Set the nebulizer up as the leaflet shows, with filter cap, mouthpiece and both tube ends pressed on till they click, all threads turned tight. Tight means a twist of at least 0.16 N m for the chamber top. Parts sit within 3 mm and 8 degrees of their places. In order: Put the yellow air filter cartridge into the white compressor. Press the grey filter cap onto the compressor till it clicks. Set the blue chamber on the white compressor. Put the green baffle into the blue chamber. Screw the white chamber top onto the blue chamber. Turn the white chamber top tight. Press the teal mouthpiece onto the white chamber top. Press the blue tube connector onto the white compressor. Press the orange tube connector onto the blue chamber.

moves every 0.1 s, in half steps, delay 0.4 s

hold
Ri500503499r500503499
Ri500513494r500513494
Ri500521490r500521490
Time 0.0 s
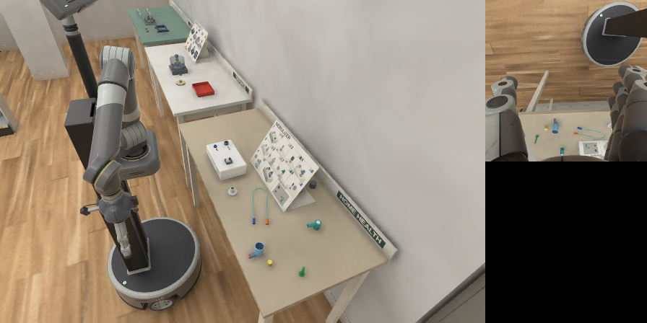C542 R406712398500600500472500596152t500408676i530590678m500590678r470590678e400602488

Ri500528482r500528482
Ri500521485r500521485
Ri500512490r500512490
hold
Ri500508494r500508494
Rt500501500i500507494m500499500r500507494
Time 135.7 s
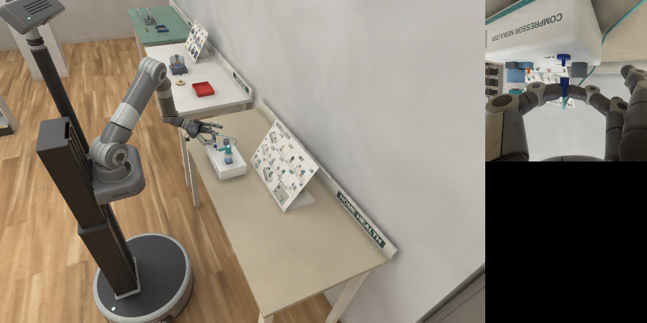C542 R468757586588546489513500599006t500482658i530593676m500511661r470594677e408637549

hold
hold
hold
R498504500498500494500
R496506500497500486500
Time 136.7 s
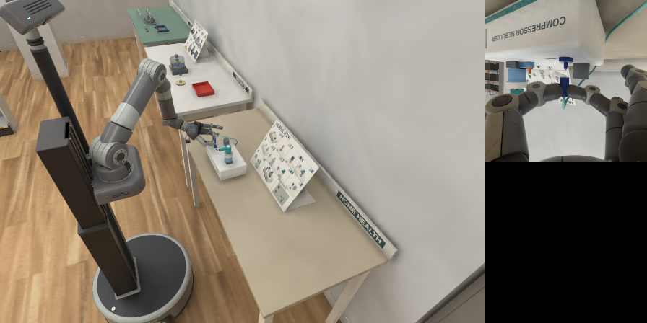C542 R469758585591540488513500599006t500482658i530593676m500511661r470594677e407640551

Rt500508496i500498501m500486491r500498501
Ri500499501r500499501
hold
Ri500501500r500501500
R502500500500500502500
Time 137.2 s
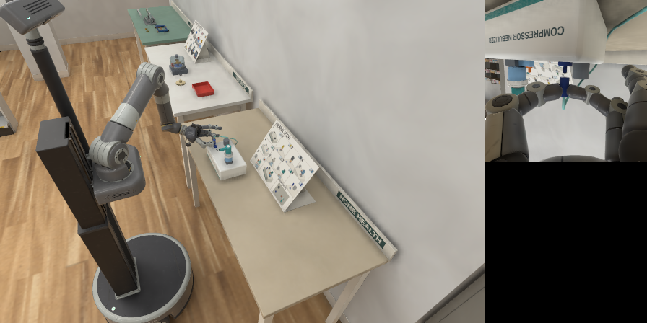C542 R468760585595530487513500599006t500482658i530594676m500511661r470594676e403647558

hold
R502502498
R500504498
R500506500
R500508500
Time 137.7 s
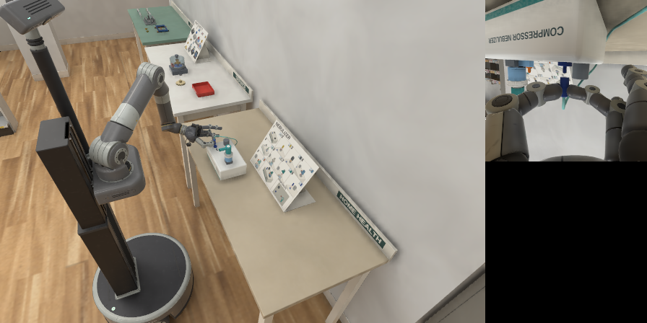C542 R468760585594530487513500599006t500482658i530594677m500511661r470594677e403647558

R500510500
R500510500
R500500500t500510494i500500499m500483489
Rt500511494m500481488
hold
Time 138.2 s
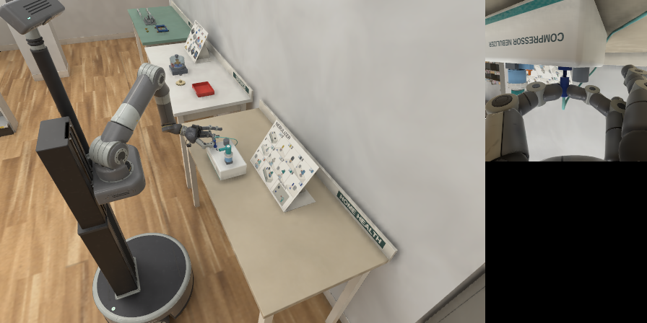C542 R468761585594530487513500599006t500482658i530594677m500511661r470594677e403648558

hold
hold
hold
R500496498i500500501m500482488
R500492498t500508496i500499501m500486492r500499500
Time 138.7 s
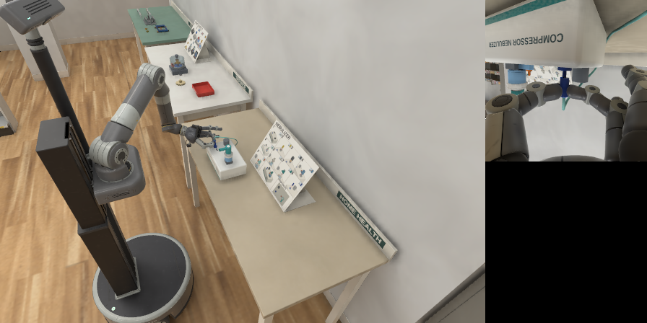C542 R468761585594531487513500599006t500482658i530594676m500511661r470594677e403648559

R500492500
R500494500i500499500r500500499
R500496500m500486491r500501500
hold
hold
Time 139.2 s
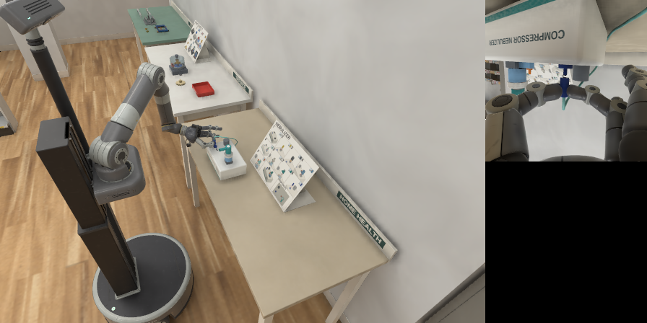C542 R468760585594531487513500599006t500482658i530594677m500511661r470593677e403647558

hold
R502500500500500502500
R502500500502500504500
R502502500502500504500
hold
R500504500
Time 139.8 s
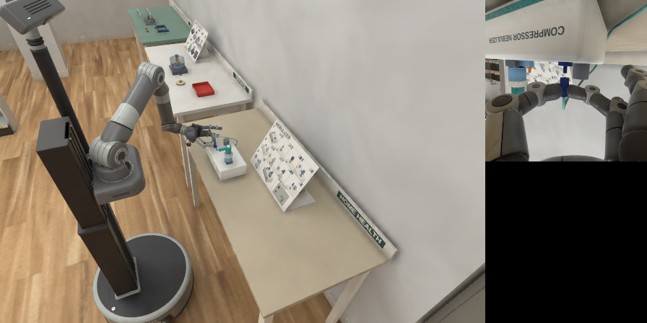C542 R468760585594531487513500599006t500482658i530594677m500511661r470594677e403646558

R500508500
R500510500
R500510500
R500508500t500509495i500501500m500485490
Rt500511494m500482489
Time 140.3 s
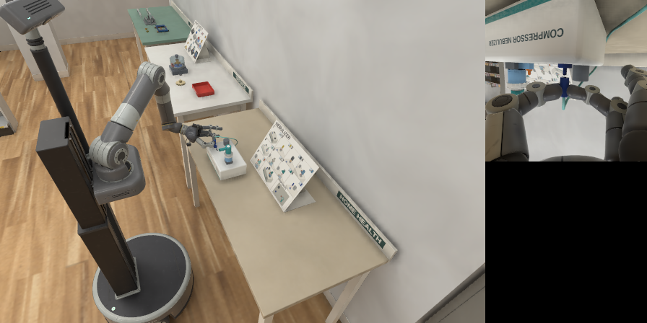C542 R469760585594533488513500599006t500482658i530594677m500511661r470594677e404646557

Rt500512493m500480487
Rt500514492m500478485
Rt500515491m500476483
R498502500t500517490m500474481
R498504500
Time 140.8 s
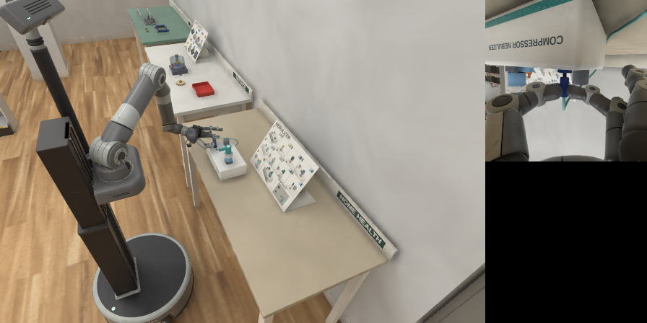C542 R469762585594533487513500599006t500482659i530595676m500511661r470594677e404647558

R498508500
R498510500
R498512500
R498512500
R498512500
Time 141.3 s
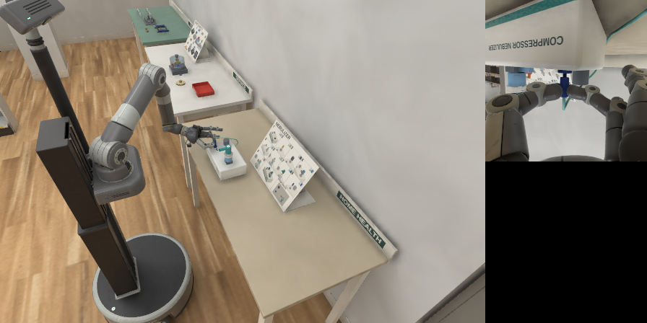C542 R469762585594533487513499599006t500482659i530595676m500511661r470594677e404647558

R498512500
R498514500
R498512500
R498510500
R498512500
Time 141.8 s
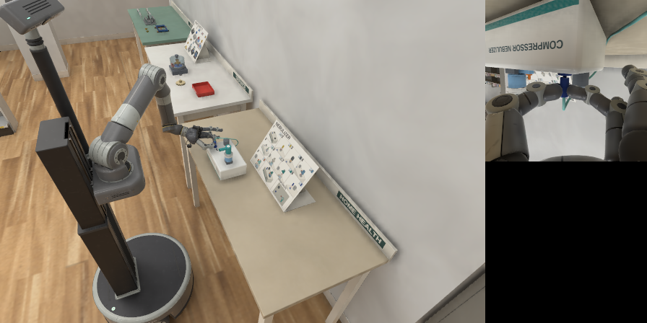C542 R469763585594532487513499599006t500482659i530595676m500511661r470594677e404648558

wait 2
R498508500t500512493m500480488
R498504500t500504498m500494497
Rt500499500m500501500
R498504500t500497500m500502500
Rt500496500m500504500
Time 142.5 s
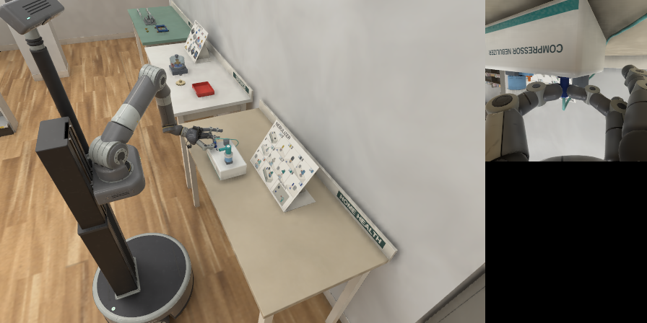C542 R469764585594533487513499599006t500482659i530595676m500511661r470594677e405649559

Rt500495500i500502499m500505500r500502499
Rt500489500i500516492m500512500r500516491
Rt500493499i500520489r500517491
Rt500497499i500518489m500508499r500517490
Ri500511492r500516489
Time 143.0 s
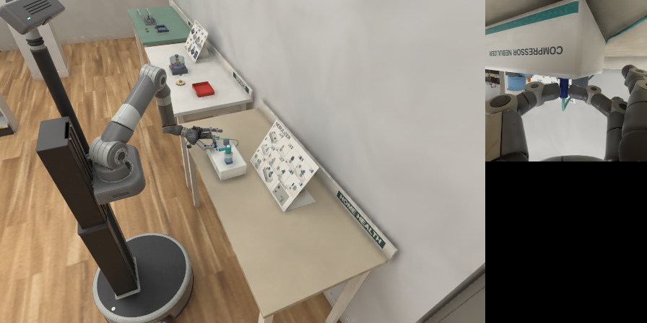C542 R469764585594533488513500599011t500479659i530595676m500514661r470594677e404649559

Ri500510492r500513490
Ri500509492r500510492
Ri500507494r500506495
hold
hold
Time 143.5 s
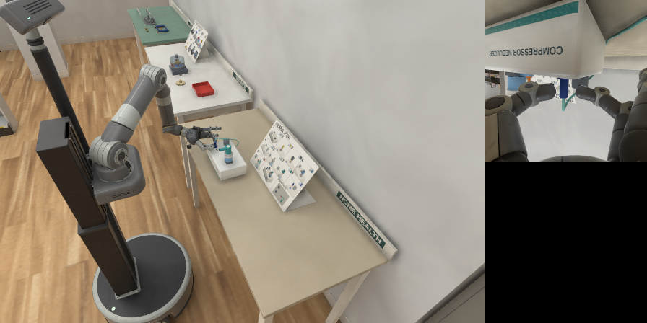C542 R469764585594533488513500599029t500473658i530616664m500525660r470617664e404649559

R486494501t500495500m500505500
R470484504
R456462507500500502500m500504500
R453444512501500510500
R460444525505502536500
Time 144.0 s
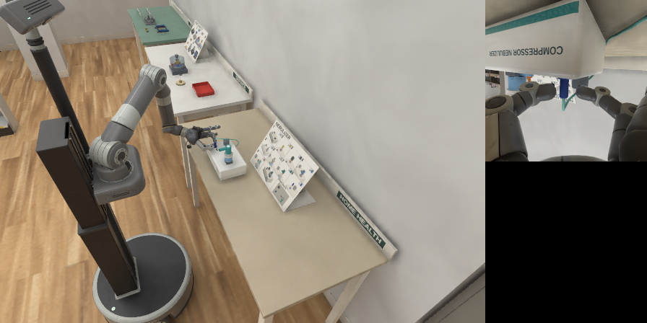C542 R469764585594533487513500599029t500473658i530624657m500525660r470625657e404649559

R473454540509504562500
R487474545512504573500
R495494546514502575500
R497510544514502575500e592494419
R499518540516502575500e605520428
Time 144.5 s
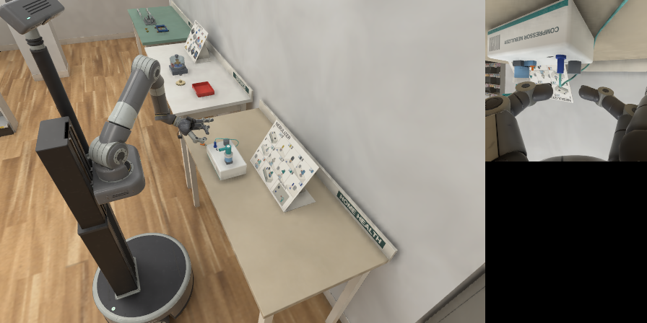C542 R457753590586550488514500599038t500468658i530624657m500529660r470625657e402636551

R505526534516502575500e611546433
R504532532516502575500e616574441
R504538530515502571500e611594450
R504538528515502563500e595602463
R502540524514502549500
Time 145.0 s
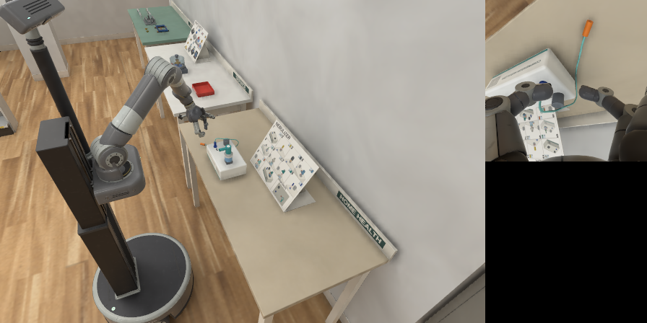C542 R453755602534594495516499599038t500468658i530624657m500529660r470625657e423629528

R500542522511500535500
R499538516506500524500
R501528508
R500516502
hold
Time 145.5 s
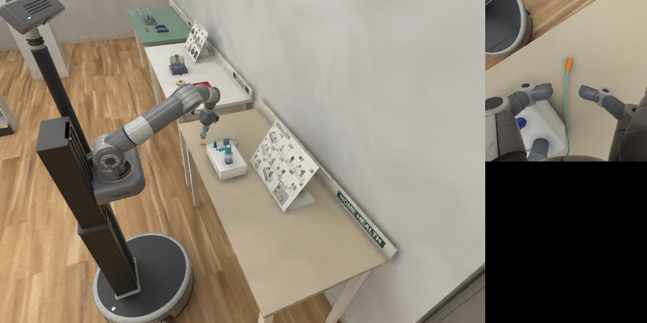C542 R452766610479598507518497598038t500468658i530624657m500529660r470625657e448652518

hold
hold
R492514503502506504500t500506500m500495500
R486530503502512506500
R484544503502514506500m500495500
R482552505504514506500t500503500m500495500
